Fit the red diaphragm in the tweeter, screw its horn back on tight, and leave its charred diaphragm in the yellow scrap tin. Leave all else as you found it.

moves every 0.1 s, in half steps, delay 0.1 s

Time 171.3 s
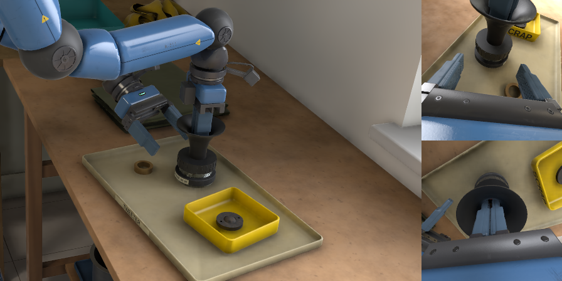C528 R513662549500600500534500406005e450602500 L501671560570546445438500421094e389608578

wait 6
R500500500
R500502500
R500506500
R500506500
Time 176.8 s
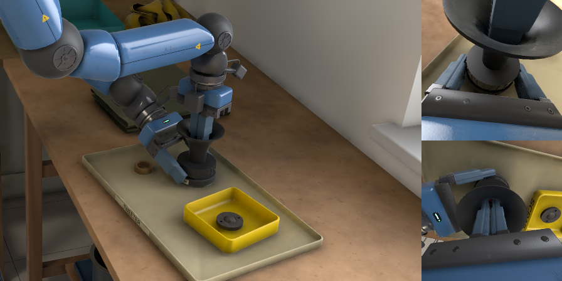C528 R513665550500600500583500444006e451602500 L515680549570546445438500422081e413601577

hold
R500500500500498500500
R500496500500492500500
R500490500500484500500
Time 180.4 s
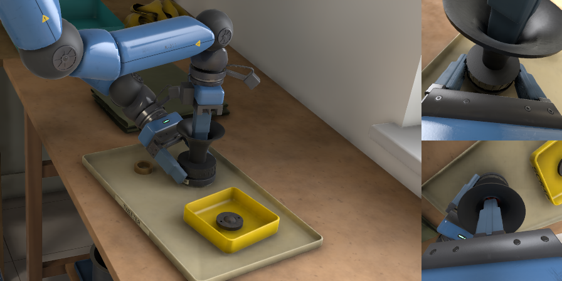C528 R513663549500600500528500404000e450602500 L515680549570545445438500421081e413601577

R498504500500490500500
hold
R500502498
hold
R500500498500502500513
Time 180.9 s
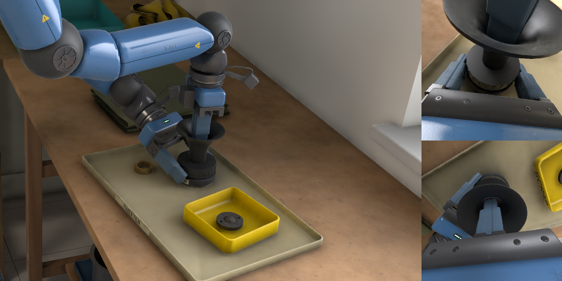C528 R513664550500600500534500406000e450602500 L515680549570545445438500421081e413601577

R500500498500506500500
R500500500500512500500
R500500500500524500500
R500500500500538500500
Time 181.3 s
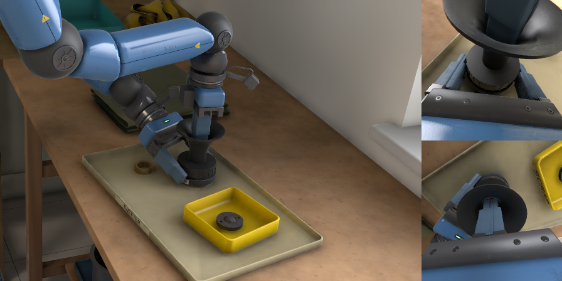C528 R513664550500600500530500405002e450602500 L515680549570545445438500422081e413601577

R500500498500556500500
R500500498500574500500
R500500498500592500500
R500500498500602500500
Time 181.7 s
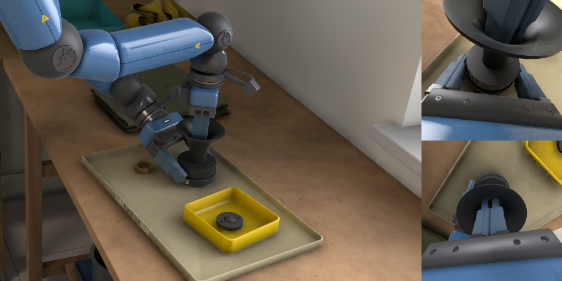C528 R513664550500600500489500401005e450602500 L515680549570545445438500422081e413601577

R500500498500606500500
R498500498500608500500
R498502498500608500500
R498502498500606500500
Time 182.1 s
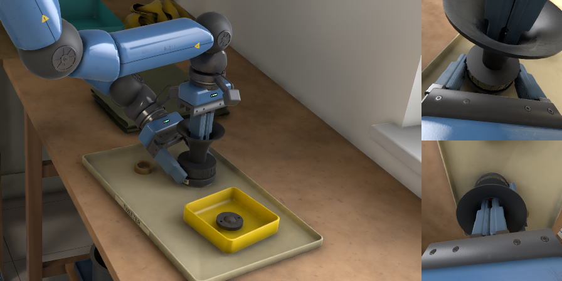C528 R513664550500600500420501439005e450602500 L515680549570545445438500422081e413601577

R498502498500606500500
R498502498500608500500
R498502498500608502500
R498502498500608502500
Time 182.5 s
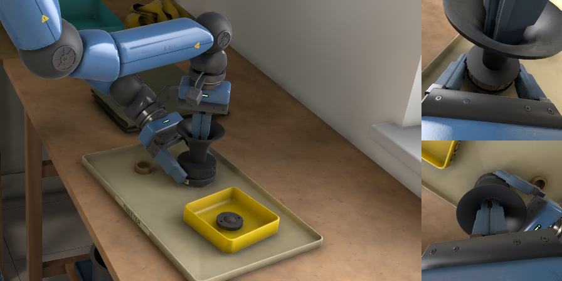C528 R514664550501600500401501517005e450602500 L515680549570545445438500422081e413601577

R498502498500608500500
R498502498500606500500
R498502498500606500500
R496502498500608500500
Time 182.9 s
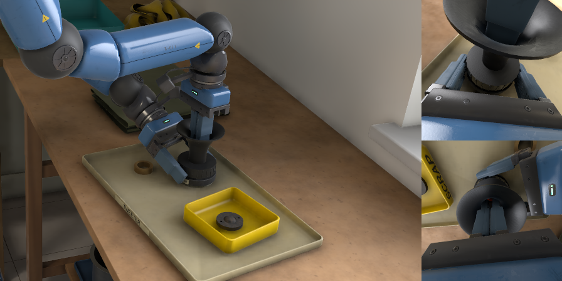C528 R514664550501600500445500584006e450602500 L515680549570545445438500422081e413601577

R496502498500608500500
R496502498500606500500
R496502498500606500500
R496500498500608500500
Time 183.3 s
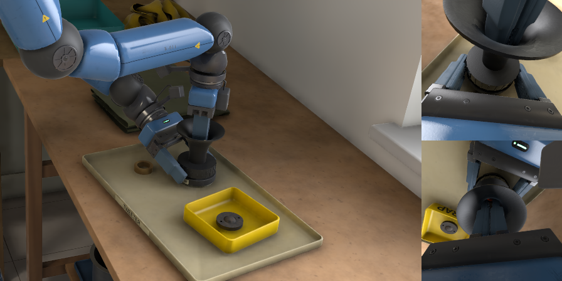C528 R514665550501600500524500597006e450602500 L515680549570545445438500422081e413601577

R498500498502608500500
R498502500502606500500
R498502500500606500500
R498502500500608500500
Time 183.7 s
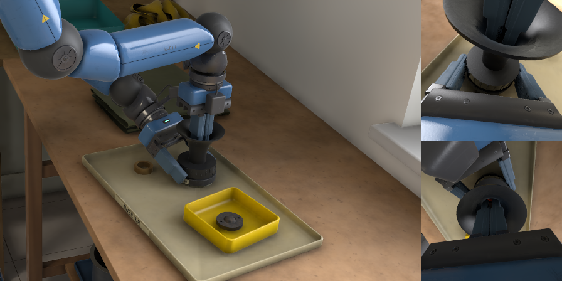C528 R514665549500600500587500549006e450602500 L515680549570545445438500422081e413601577

R498502500502608500500
R498500500502604500500
R498502500500584500500
R498502500500560500500
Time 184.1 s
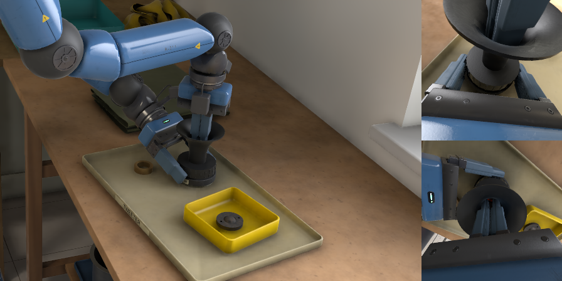C528 R513665549500600500595500470006e450602500 L515680549570546445438500422081e413601577

R498500500500532500500
R498500500500510500500
hold
R498500500500500500495
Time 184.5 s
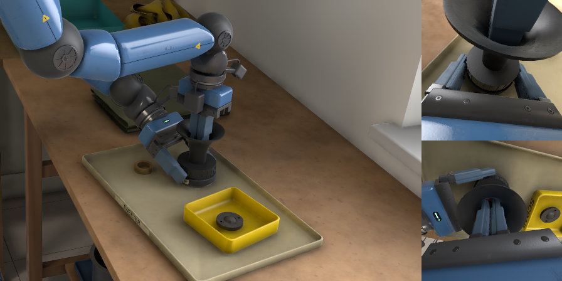C528 R513665549500600500583500444006e450602500 L515680549570546445438500422081e413601577

hold
hold
hold
hold
R500500500
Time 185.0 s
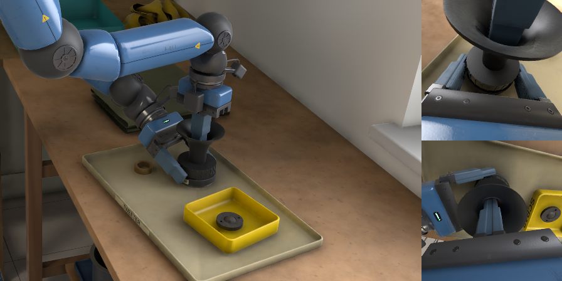C528 R513665549500600500583500444000e450602500 L515680549570546445438500422081e413601577

R500498500500498500500
R500496500500492500500
R500492500500484500500
R500490498500474500500
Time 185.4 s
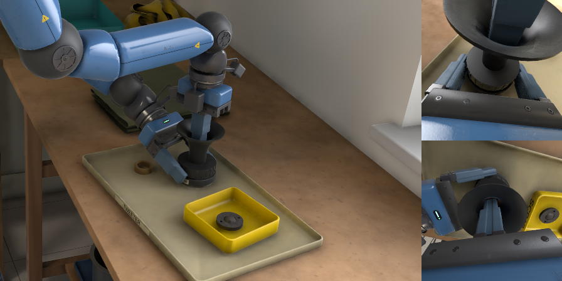C528 R513664550500600500585500447000e450602500 L515680549570546445438500422081e413601577

R500492498500462500500
R502494500500442500500
R502496500500422500500
R500498500500406500500
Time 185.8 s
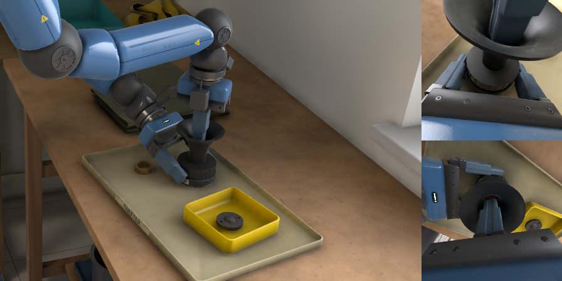C528 R513662549500600500598500482000e450602500 L515680549570546445438500421081e413601577

R500500500500396500500
R500500500500392500500
R500500500500392500500
R500500500500392500500
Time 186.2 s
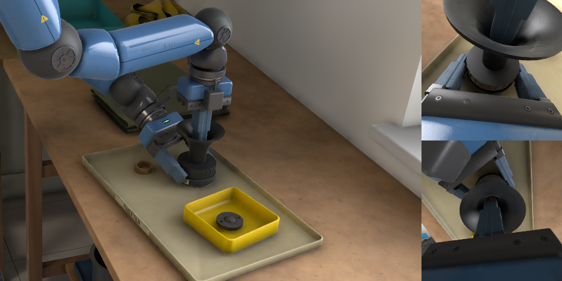C528 R513662549500600500582500557000e450602500 L515680549570545445438500421081e413601577

R500500500500392500500
R500500500500392500500
R500498500500392500500
R500498500498392500500
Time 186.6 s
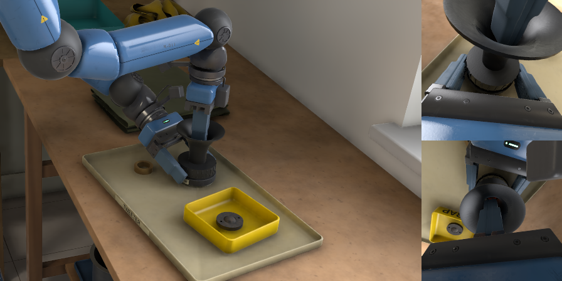C528 R513662549500600500513500599000e450602500 L515680549570545445438500421081e413601577

R500500500498392500500
R500500500500392500500
R500500500500392500500
R500500498500392500500
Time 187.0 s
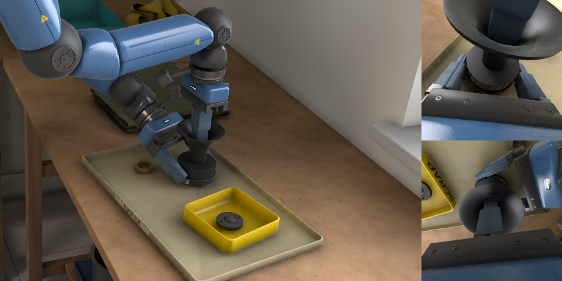C528 R513662550500600500436500577000e450602500 L515680549570545445438500421081e413601577

R500500500500392500500
R500500500500392500500
R500500500500392500500
R500500500500392500500
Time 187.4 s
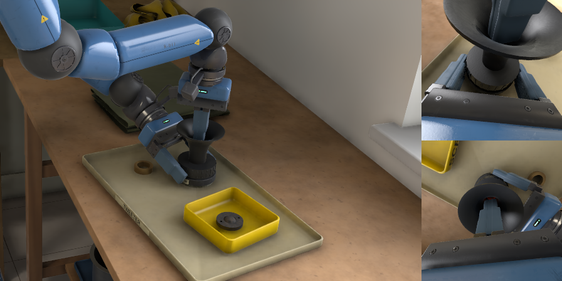C528 R513662550500600500400500504000e450602500 L515680549570545445438500421081e413601577

R500498500500392500500
R500498498500392500500
R502500498500392500500
R500500500500392500500
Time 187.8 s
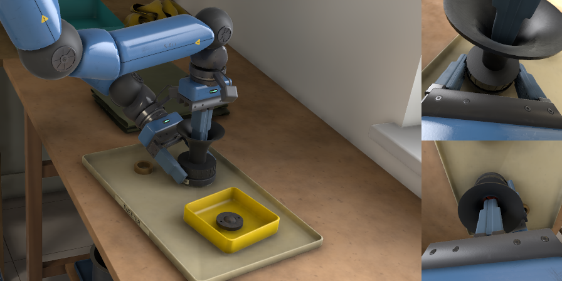C528 R513662549500600500429500429000e450602500 L515680549570545445438500421081e413601577

R500500500500394498500
R500500500500402498500
R500502500500412500500
R500506500500434500500
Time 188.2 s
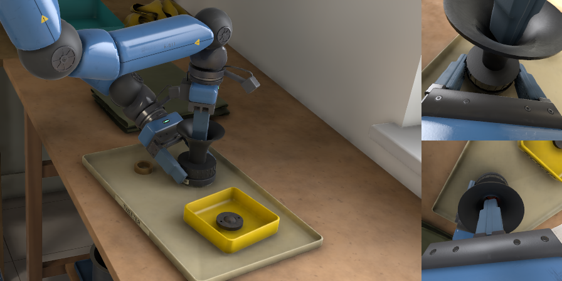C528 R513662550500600500499500400000e450602500 L515680549570545445438500421081e413601577

R500508498500454500500
R500510498500470500500
R500510500500480500500
R500506500500490500500
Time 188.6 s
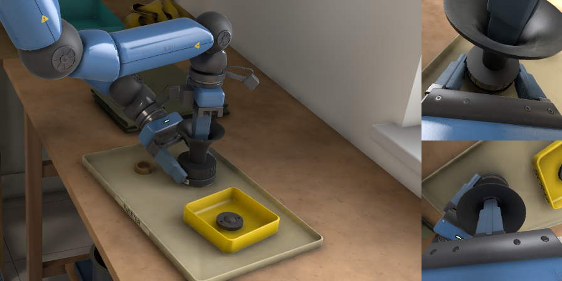C528 R513664549500600500531500405000e450602500 L515680549570545445438500421081e413601577

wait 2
R500500498500500500500
hold
R500500498500502500513
R500500500500508500500
R500500500500518500500
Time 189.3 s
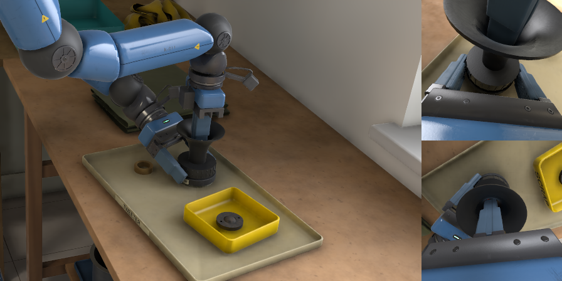C528 R513665550500600500533500406000e450602500 L515680549570545445438500421081e413601577

R498500498500530500500
R498500498500548500500
R500500498500566500500
R500500498500584502500
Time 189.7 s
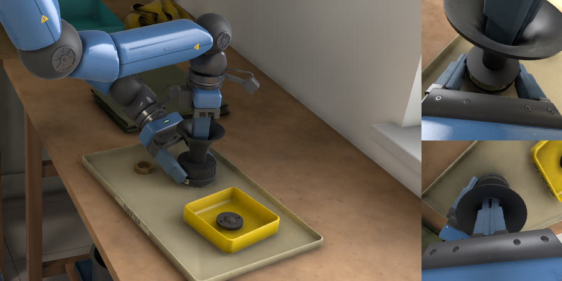C528 R513665550501600500510500401004e450602500 L515680549570545445438500422081e413601577

R500500498500598502500
R500500498498604500500
R500500498498606500500
R500500498500608500500
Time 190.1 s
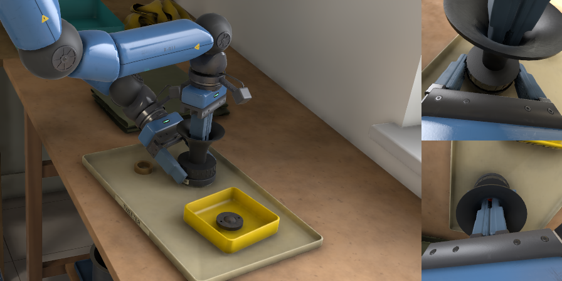C528 R513665550500600500443500418005e450602500 L515680549570545445438500422081e413601577

R500500498500608500500
R500500498500606500500
R498500498500606500500
R498500498500608500500
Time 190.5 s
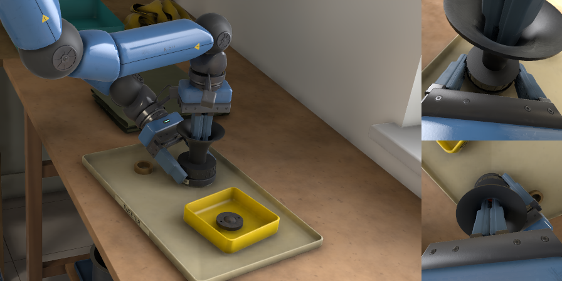C528 R514665550501600500401501486005e450602500 L515680549570545445438500422081e413601577

R498500498500608500500
R498500498500608500500
R498500498500606500500
R498500498500606500500
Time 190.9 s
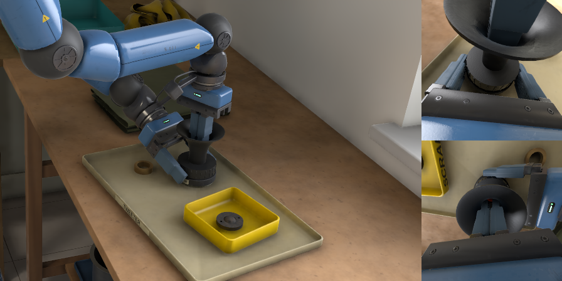C528 R514665550501600500423500563005e450602500 L515680549570545445438500422081e413601577

R498500498500608500500
R498500498500608500500
R498500498500606500500
R498500498500606500500
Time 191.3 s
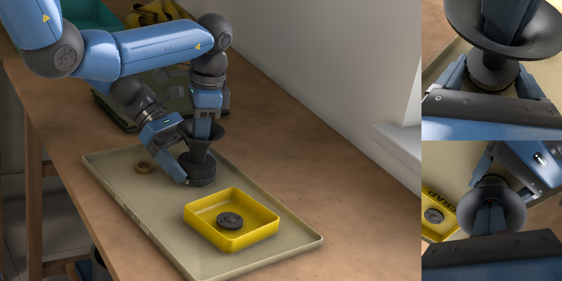C528 R514665550500600500494500600005e451602501 L515680549570545445438500422081e413601577

R498500498500608500500
R498500498500608500500
R498500500500606500500
R498500500500606500500
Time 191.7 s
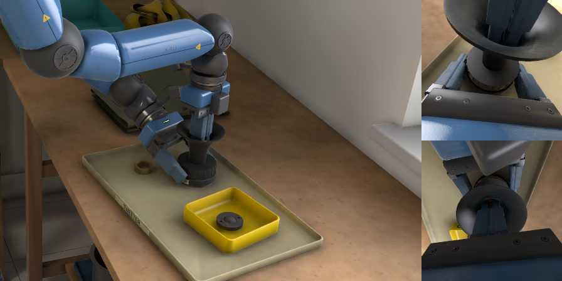C528 R514665549500600500569500573005e451602501 L515680549570545445438500422081e413601577

R498500500500608500500
R498500500500608500500
R498500500500608500500
R498500500500596500500
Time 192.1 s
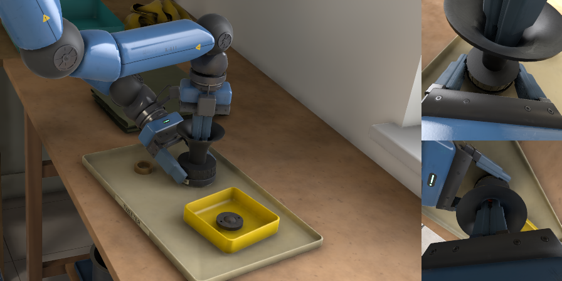C528 R514665549500600500600500499005e451602500 L515680549570546445438500422081e413601577

R498500500500574500500
R498500500500546500500
R498500500500520500500
hold
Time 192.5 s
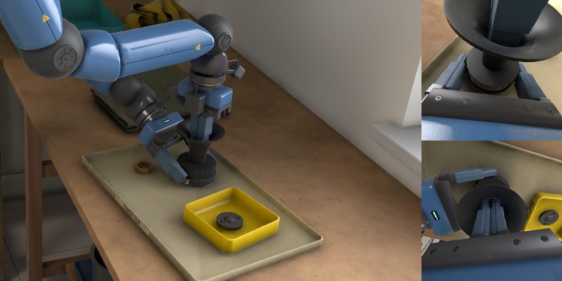C528 R513665549500600500584500446005e451602500 L515680549570546445438500422081e413601577

hold
R498498500500498500495
hold
hold
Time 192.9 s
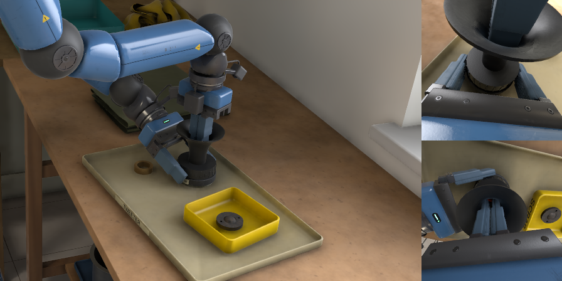C528 R513665550500600500583500444004e450602500 L515680549570546445438500421081e413601577

hold
hold
hold
R500496498500496500500
R500492498500488500500
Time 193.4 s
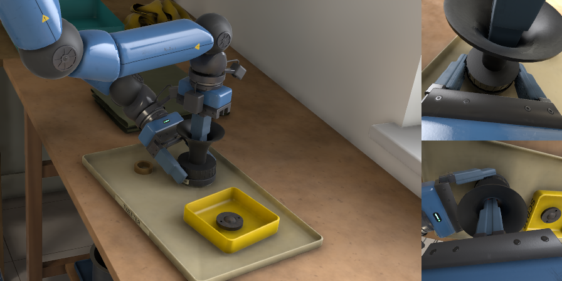C528 R513665550500600500583500444000e450602500 L515680549570546445438500421081e413601577

R500490500500478500500
R500490500500468500500
R500492500500452500500
R500496500500432500500
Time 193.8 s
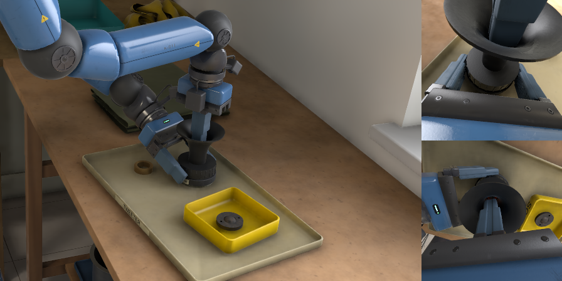C528 R513663549500600500591500458000e450602500 L515680549570546445438500421081e413601577

R502498500500414500500
R500498500500400500500
R500498500500394500500
R500500500500392500500
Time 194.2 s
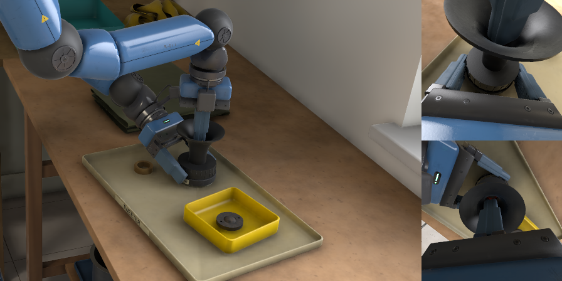C528 R513663549500600500598500520000e450602500 L515680549570545445438500421081e413601577

R500500500500392500500
R500500500500392500500
R500500500500392500500
R500500498500392500500
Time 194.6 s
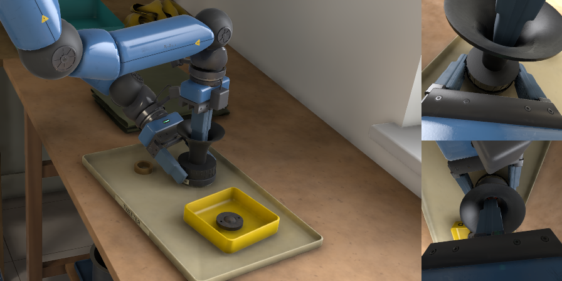C528 R513663550500600500552500585000e450602500 L515680549570545445438500421081e413601577

R500500498500392500500
R500500500500392500500
R500498500500392500500
R500498500498392500500
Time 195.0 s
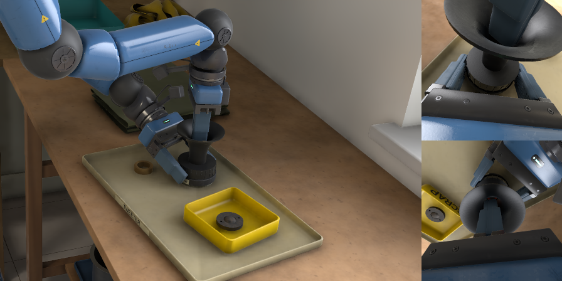C528 R513663549500600500472500596000e450602500 L515680549570545445438500421081e413601577

R500500500500392500500
R500500500500392500500
R500500498500392500500
R500500500500392500500
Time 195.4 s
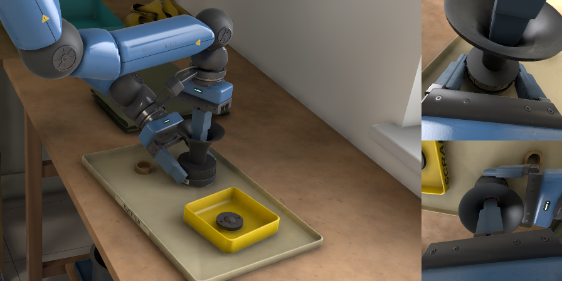C528 R513663550500600500410500544000e450602500 L515680549570545445438500421081e413601577

R500500500500392500500
R500498500500392500500
R500498498500392500500
R500500498500392500500
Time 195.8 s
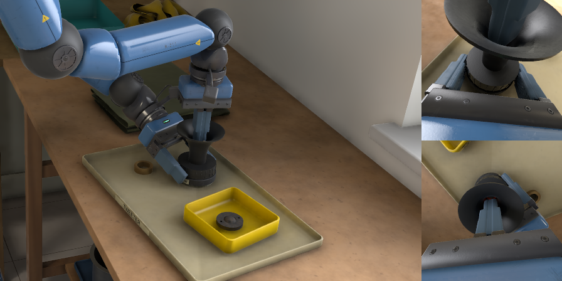C528 R513663550500600500407500464000e450602500 L515680549570545445438500421081e413601577

R500500500500392500500
R500500500500392500500
R500500500500398500500
R500502500500406500500
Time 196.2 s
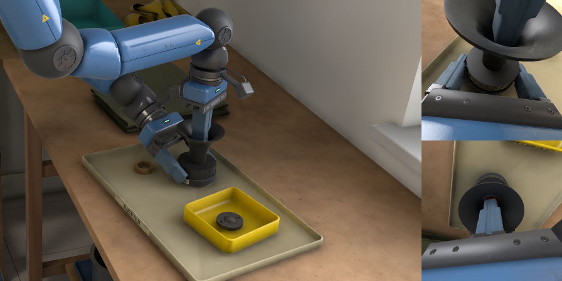C528 R513663550500600500464500407000e450602500 L515680549570545445438500421081e413601577

R500504500500422500500
R500506498500444500500 L500500498
R500508498502462500500
R498510498502476500500
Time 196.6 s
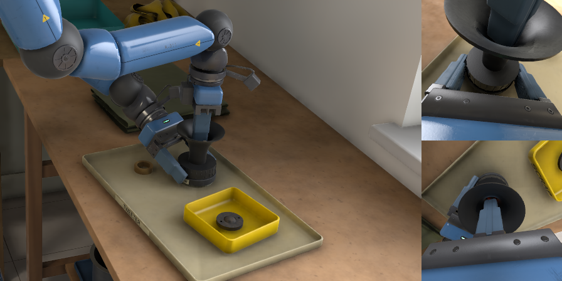C528 R514664550500600500522500402000e450602500 L515680549570545445438500421081e413601577

R498508500500486500500
hold
hold
R500502498500500500500
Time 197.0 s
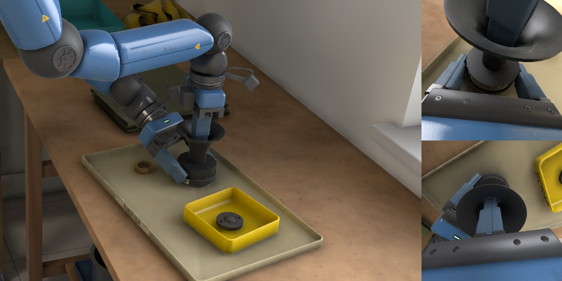C528 R513665550500600500534500406000e450602500 L515680549570546445438500421081e413601577

hold
hold
R498500498500506500513
R498500500500512500500
R498500500500524500500
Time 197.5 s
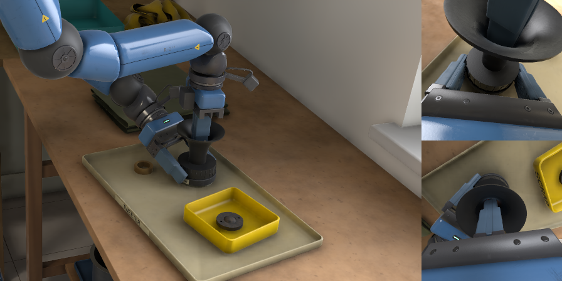C528 R513665550500600500533500405000e450602500 L515680549570546445438500422081e413601577

R498500500500538500500
R498500498500558502500
R500500498500576502500
R500500498500590500500
